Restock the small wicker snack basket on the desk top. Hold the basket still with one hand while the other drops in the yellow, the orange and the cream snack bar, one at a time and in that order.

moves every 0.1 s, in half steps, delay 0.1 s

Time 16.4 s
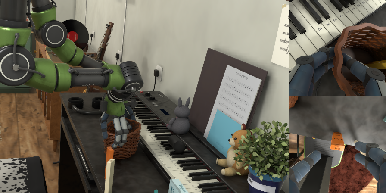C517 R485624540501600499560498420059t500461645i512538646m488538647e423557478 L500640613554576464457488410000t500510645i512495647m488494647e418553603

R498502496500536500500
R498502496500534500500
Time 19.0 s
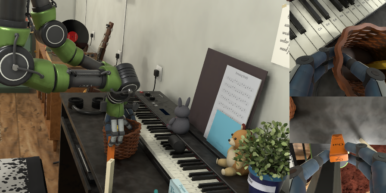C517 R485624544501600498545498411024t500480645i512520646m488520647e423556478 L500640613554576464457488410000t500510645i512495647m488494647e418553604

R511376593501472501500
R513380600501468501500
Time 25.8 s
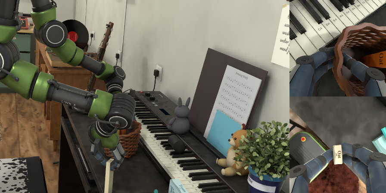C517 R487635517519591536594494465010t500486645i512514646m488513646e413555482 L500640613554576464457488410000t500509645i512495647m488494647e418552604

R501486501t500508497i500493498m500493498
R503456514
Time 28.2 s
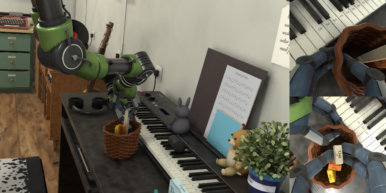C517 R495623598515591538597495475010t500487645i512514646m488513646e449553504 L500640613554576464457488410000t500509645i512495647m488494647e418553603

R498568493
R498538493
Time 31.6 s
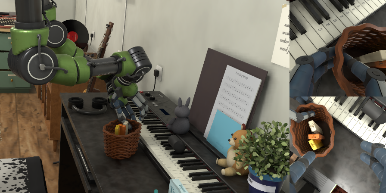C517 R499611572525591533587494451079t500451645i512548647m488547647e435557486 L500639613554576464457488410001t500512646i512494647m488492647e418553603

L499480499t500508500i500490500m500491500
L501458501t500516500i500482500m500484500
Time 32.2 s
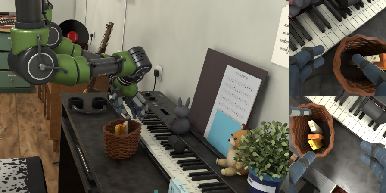C517 R499611572525591533587494451079t500451645i512548647m488547647e435557486 L501627615554576464457488410057t500539646i512465647m488465647e414554601

L530436559m500495499
R500502497 L533464564
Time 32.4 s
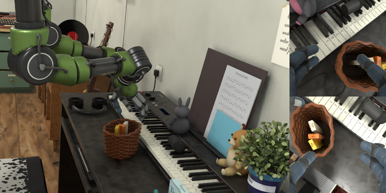C517 R499611572525591533587494451079t500451645i512548647m488547647e435557486 L502619619554576464457488410068t500544646i512458647m488458647e414554601

L527482556
L517492535
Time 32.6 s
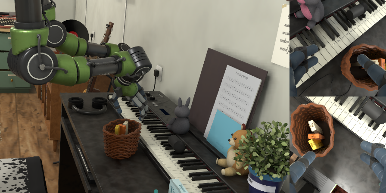C517 R499611572525591533587494451079t500451645i512548647m488547647e435557486 L505616625554576464457488410069t500544646i512457647m488457646e417553604

L508496515
hold
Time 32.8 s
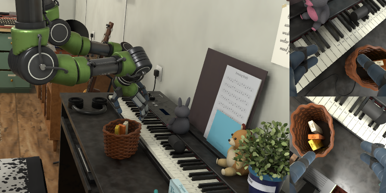C517 R499611573525591533587494451079t500451645i512548647m488547647e435557486 L507616628554576464457488410070t500544646i512457647m488457646e420551607

hold
hold
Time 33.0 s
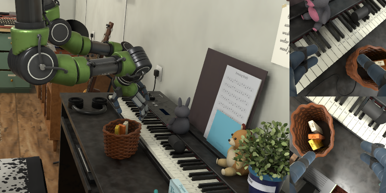C517 R499611572525591533587494451079t500451645i512548647m488547647e435557486 L507616628554576464457488410070t500544646i512457647m488457646e421551608

hold
hold
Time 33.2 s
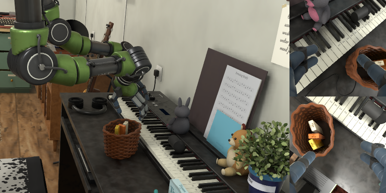C517 R499611572525591533587494451079t500451645i512548647m488547647e435557486 L507616628554576464457488410070t500544646i512457647m488457646e421551608

hold
hold
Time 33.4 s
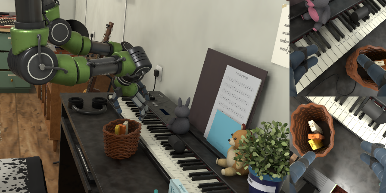C517 R499611572525591533587494451079t500451645i512548647m488547647e435557486 L507616628554576464457488410070t500544646i512457647m488457646e421551608

hold
hold
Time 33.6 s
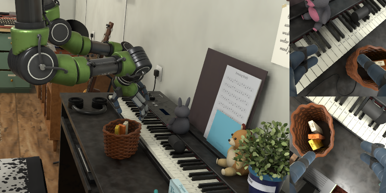C517 R499611572525591533587494451079t500451645i512548647m488547647e435557486 L507616628554576464457488410070t500544646i512457647m488457646e421551608

hold
hold
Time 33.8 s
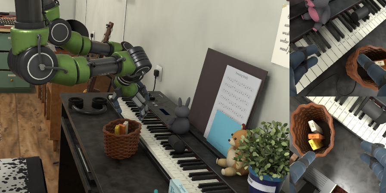C517 R499611572525591533587494451079t500451645i512548647m488547647e435557486 L507616628554576464457488410070t500544646i512457647m488457646e421551608

hold
hold
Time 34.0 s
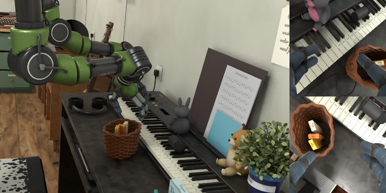C517 R499611572525591533587494451079t500451645i512548647m488547647e435557486 L507616628554576464457488410070t500544646i512457647m488457646e421551608

hold
hold
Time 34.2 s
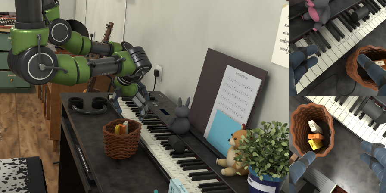C517 R499611572525591533587494451079t500451645i512548647m488547647e435557486 L507616628554576464457488410070t500544646i512457647m488457646e421551608

hold
hold
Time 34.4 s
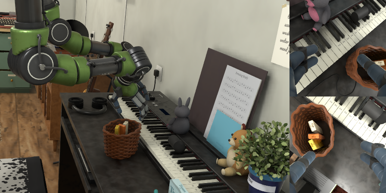C517 R499611572525591533587494451079t500451645i512548647m488547647e435557486 L507616628554576464457488410070t500544646i512457647m488457646e421551608

done
